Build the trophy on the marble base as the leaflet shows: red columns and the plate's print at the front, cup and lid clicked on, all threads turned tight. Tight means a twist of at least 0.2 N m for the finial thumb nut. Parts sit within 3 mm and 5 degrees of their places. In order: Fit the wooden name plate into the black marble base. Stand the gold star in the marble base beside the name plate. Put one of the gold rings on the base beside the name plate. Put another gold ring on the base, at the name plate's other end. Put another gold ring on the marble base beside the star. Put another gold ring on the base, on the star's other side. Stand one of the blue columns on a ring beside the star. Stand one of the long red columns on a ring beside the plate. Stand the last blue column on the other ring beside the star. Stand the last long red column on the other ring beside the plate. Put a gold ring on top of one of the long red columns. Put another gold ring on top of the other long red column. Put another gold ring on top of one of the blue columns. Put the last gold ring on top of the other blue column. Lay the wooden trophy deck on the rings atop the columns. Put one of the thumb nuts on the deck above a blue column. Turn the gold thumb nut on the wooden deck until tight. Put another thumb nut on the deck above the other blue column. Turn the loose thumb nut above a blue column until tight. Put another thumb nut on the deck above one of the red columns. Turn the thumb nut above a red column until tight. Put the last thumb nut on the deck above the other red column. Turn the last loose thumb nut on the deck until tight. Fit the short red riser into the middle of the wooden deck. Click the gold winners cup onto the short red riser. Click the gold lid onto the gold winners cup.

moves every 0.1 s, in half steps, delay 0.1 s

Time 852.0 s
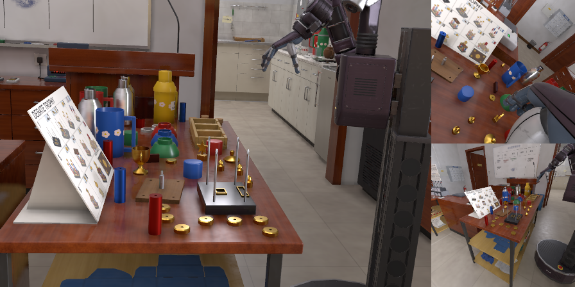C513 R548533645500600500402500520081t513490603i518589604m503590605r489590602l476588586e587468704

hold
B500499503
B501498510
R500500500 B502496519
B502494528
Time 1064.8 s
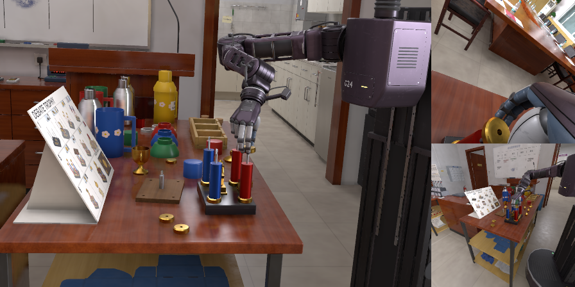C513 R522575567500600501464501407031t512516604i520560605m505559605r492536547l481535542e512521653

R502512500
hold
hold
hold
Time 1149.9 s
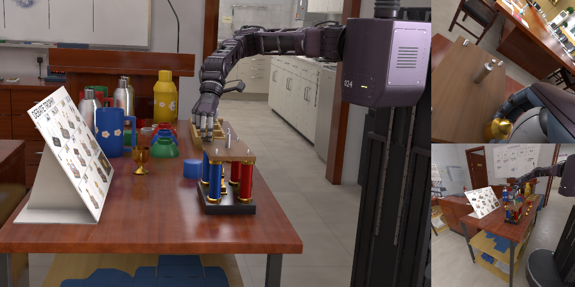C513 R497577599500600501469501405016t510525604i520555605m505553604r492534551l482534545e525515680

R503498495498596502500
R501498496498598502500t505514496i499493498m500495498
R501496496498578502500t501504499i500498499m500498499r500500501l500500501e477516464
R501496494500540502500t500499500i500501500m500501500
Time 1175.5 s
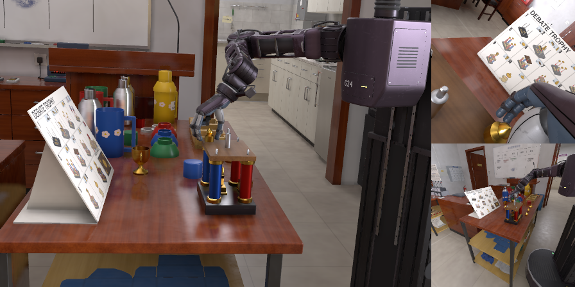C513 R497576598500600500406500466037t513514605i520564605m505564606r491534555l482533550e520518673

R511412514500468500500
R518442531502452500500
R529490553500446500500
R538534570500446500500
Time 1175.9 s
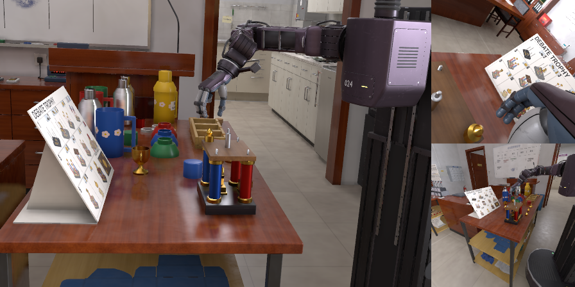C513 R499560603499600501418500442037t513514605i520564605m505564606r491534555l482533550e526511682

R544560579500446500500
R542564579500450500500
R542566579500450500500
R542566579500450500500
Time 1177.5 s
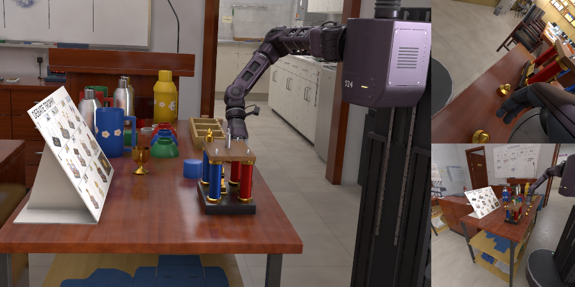C513 R522603650500600500515500401037t513514605i520564605m505564606r491534555l482533550e553514703

R502542498
R502556498
R500552498
R500534498
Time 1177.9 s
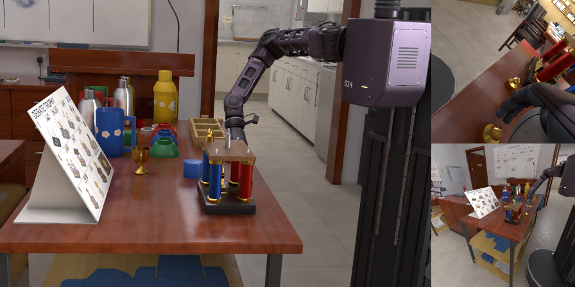C513 R522612650500600501516501401037t513514605i520564605m505564606r491534555l482533550e548516700

R502514498
R502502500
hold
Rt500505500i500495500m500494500
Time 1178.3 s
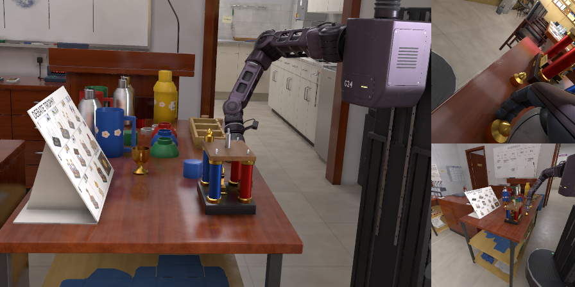C513 R522615650500600501516501401037t513514605i520564605m505564606r491534555l482533550e545518698

hold
Rt500505500i500495500m500494500
Rt500504500i500495500m500494500
Rt500504500i500495500m500494500
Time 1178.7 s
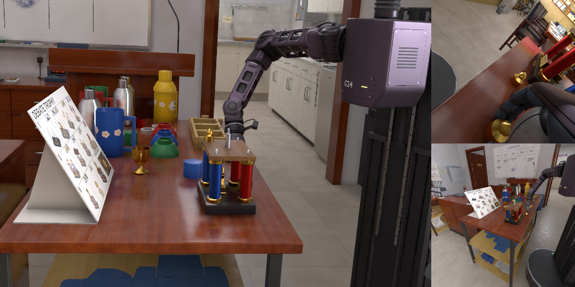C513 R522615650500600501516501401027t513519605i520559605m505558606r491534555l482533550e545518698

Rt500504500i500495500m500494500
Rt499500500i500495500m500499499
Rt500501500i500499500m500498499
Rt500507498i500499499m500496498
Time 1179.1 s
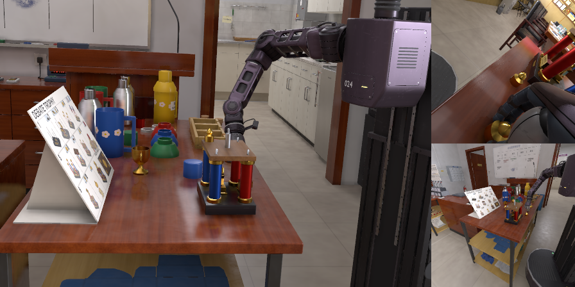C513 R522615650500600501516501401021t513520605i520553606m505554606r491534555l482533550e545518698

Rt501512497i499497499m500494498r500500498l500500498
Rt501513497i499496499l501500498
Ri499495499m500493498r500500498
Rr500500498l501500498
Rr500500498
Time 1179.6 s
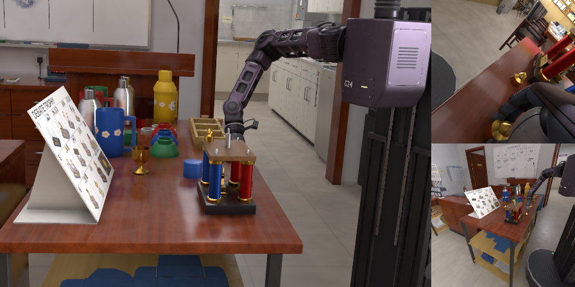C513 R522615650500600501516501401019t513522604i520554605m506554606r491534553l483533548e545518698

Rr500500498l500500498
R502498498t501512497m499493497r500500498l500500498
R502488498r500500498
R502474498500498500500i500495498r500501498l500501498
R500450498500494500500r500501498
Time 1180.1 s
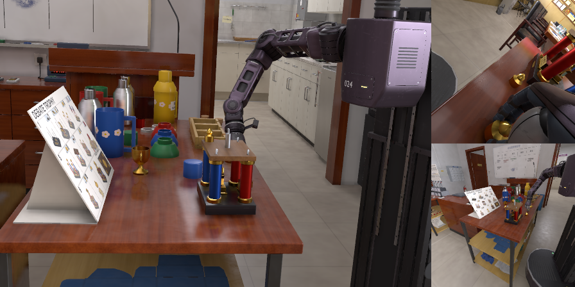C513 R522613650500600501516501401019t513522604i520553605m505553606r492534550l482533545e546518699

R499428496500490500500
R501410496500486500500
R501400494500482500500r500501499l500501499
R496396480500480500500
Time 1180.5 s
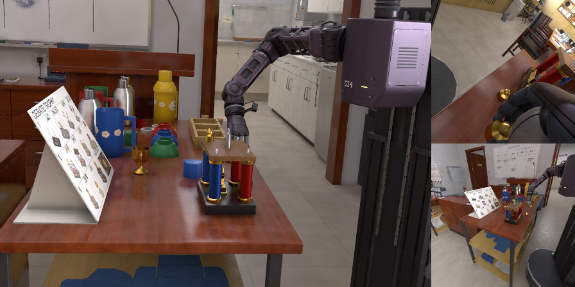C513 R522600649499600500522500403018t513522605i520553605m505553606r492535548l482534544e554514703

R493404463500478498500
R486420440500478498500
R480434420500478498500
R477448407500480500500
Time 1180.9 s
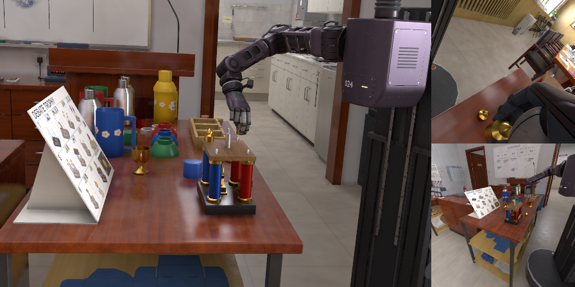C513 R520579641499600500539500408018t513522605i520553605m505553605r492535548l482535543e555512704

R476458401500480500500
R478462398500480500500
R478464400500482500500
R476464399500482500500
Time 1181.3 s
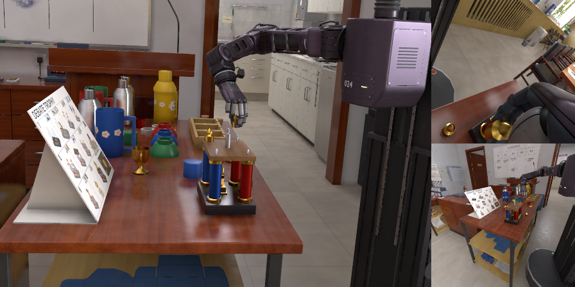C513 R515570620500600501552501415018t513522605i520553605m505553605r492535548l482535543e538513694

R478464400500482500500
R478464400500482500500
R478464400498482500500e435484409
R478464400498482500500
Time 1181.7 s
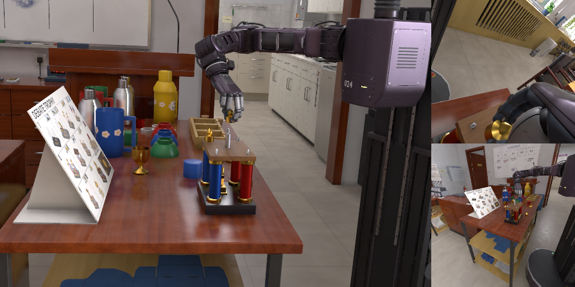C513 R511563602500600501562501421018t513522605i520553605m505553605r492535548l482535543e522513677

R478462400500480500500
R478464400500480500500
R479472402498482502500e469478396
R482494408498478502500e476476391
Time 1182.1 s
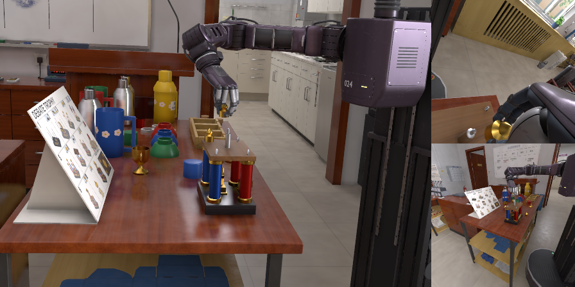C513 R506555578500600501573500432018t513522605i520553605m505553605r492535548l482535543e512509655

R484524418500474502500e484490391
R489562447500476502500e493522422
R496584482498482500500e497538462
R500562500498490500500e502532487
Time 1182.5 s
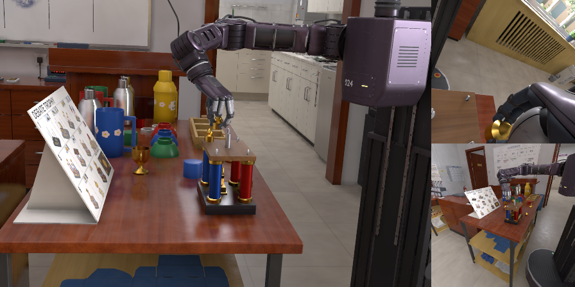C513 R503563564500600501584501446018t513522605i520553605m505553605r492535548l482535543e509508634

R503522504
R504502499500498502500
hold
hold
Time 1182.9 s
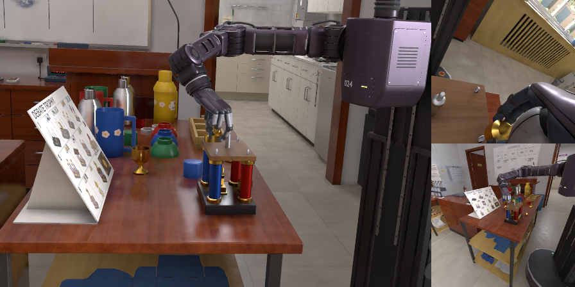C513 R502568564500600501586501448018t513522605i520553605m505553605r492535548l482535543e509512632

hold
Re501522504
Re504538507
Re503538505
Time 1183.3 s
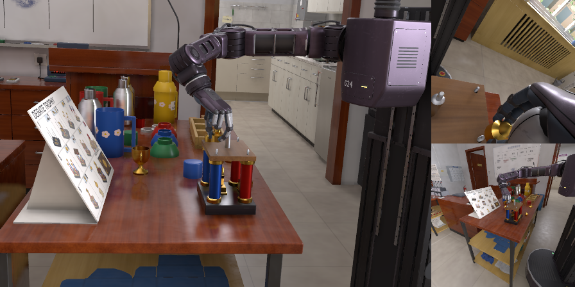C513 R502568564500600501586501449018t513522605i520553605m505553605r492535548l482535543e509514632

hold
Re503514504
hold
hold
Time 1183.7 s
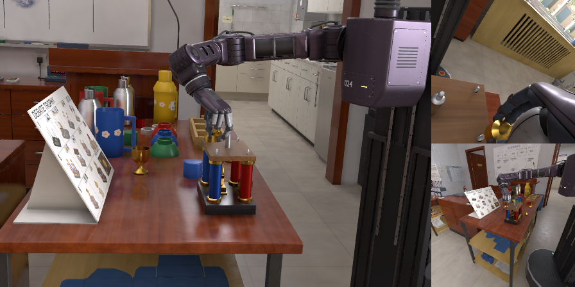C513 R502568564500600501586501448018t513522605i520553605m505553605r492535548l482535543e509519632

hold
R504516501e501502504
R504532501498502500500e498500502
R504530501e498500500
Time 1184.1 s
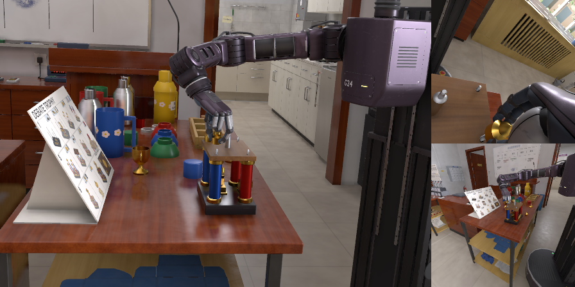C513 R503571564500600501586501449018t513522605i520553605m505553605r492535548l482535543e509520633

R502520502
hold
hold
hold
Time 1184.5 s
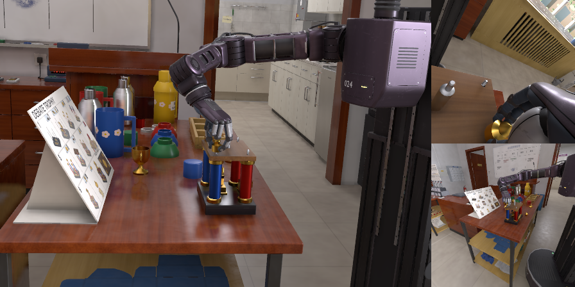C513 R503574565500600500585500448018t513522605i520553605m505553605r492535548l482535543e509520633

R504502497t501519494i498492498m500491497e500496498
R504506497t501521493i498491497m500490496r500501499e500492498
R502506500t501522493i498490497m500489496e500492498
R502504500500506500500e499492504
R502502500500542500500
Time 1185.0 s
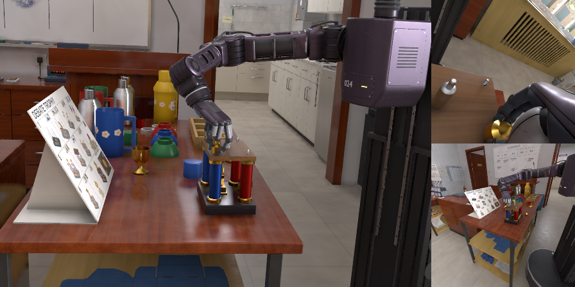C513 R503575565499600500585500448018t513523604i520553605m505553606r492536547l482535543e509519633

R502502500500582500500
R502502500500602500500
R500502500500604500500
R500502498500594500500
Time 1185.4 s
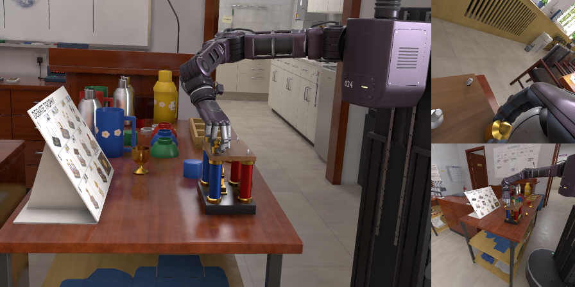C513 R503576565499600500551501414017t512523604i520552605m506553606r492536547l482535543e509517644

R500502500498582500500
R502502500500576500500
R502502500500578498500
R502502500500582500500
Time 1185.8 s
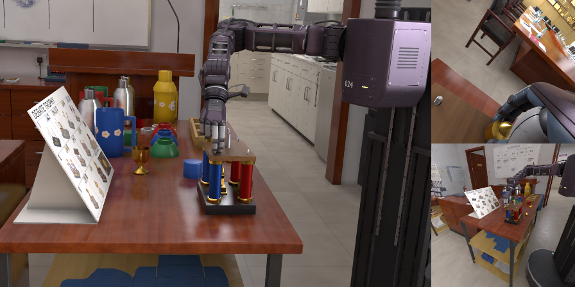C513 R503576565499600501491501400017t512523604i520552605m506553606r492536547l482535543e510509650

R500502500498590500500t504521492m499488495
R500502500498600500500t504520493i498491497m499488495
R500502500500590502500t502510498i499496499m499494498
R500502500500564502500t499500500i501500500m500501500
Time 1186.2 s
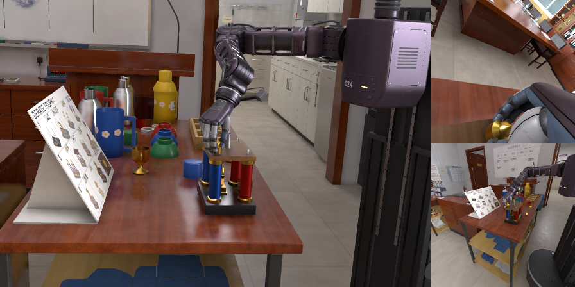C513 R502576565500600500440500420017t512523604i520553605m506554606r492536547l482535543e510514648

R502502500500538502500t499498500i500502500m500503500e497506472
Rt499497500i500504500m501505500
R502500500502476500500t500495500i499506500m500507500r500499502l500499502
R502500500502428500500i500506500m500505500r500499503l500499503
